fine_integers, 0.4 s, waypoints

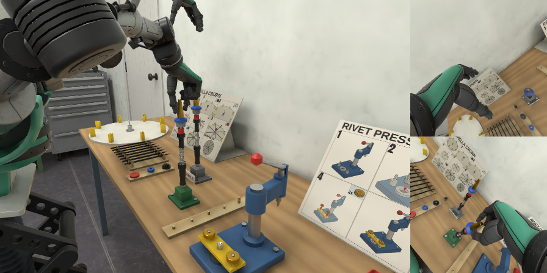R 478 -83 305, -4 6 -100, 89 46 -1, 13, tips 15 27 124, 15 67 125, 6 43 74, -10 40 66, -22 39 59. L 600 156 534, 0 0 -100, -100 0 0, 96, tips 15 12 123, 21 -106 124, 4 -106 125, -13 -107 122, -28 -104 102. Base. Camera 211 -779 468, 42 85 -32, 90 -45 -1
47792,-8291,30545,-15929,-26262,-470,1306,1510,2709,12405,1533,6697,12526,644,4332,7369,-982,4030,6590,-2165,3852,5906,59950,15647,53369,22206,-22216,7,9600,1504,1198,12309,2111,-10565,12424,402,-10618,12530,-1255,-10691,12154,-2815,-10436,10223,0,0,0

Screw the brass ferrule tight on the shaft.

47773,-8253,30210,-15592,-25492,-1219,1258,1488,2671,12404,1531,6751,12485,639,4343,7392,-983,4031,6595,-2132,3883,5902,59949,15685,53374,22207,-22215,13,9600,1502,1197,12309,2111,-10565,12424,402,-10618,12530,-1256,-10691,12154,-2815,-10435,10223,4,8,4
